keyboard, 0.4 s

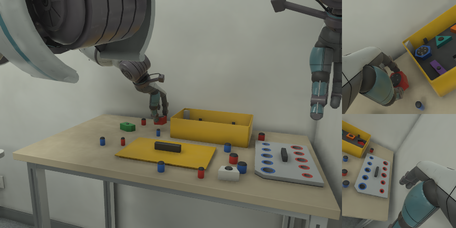R 309 114 544, 0 100 0, 58 0 81, 119, tips 21 -14 152, 30 130 154, 6 130 155. L -52 290 1062, 3 100 5, -38 6 -92, 11, tips 21 -55 150, 30 -118 154, 9 -55 93. Base. Camera 351, 0 25 97, 100 -2 0

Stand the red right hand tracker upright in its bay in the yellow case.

L> d41 r70 s6 e2 x11
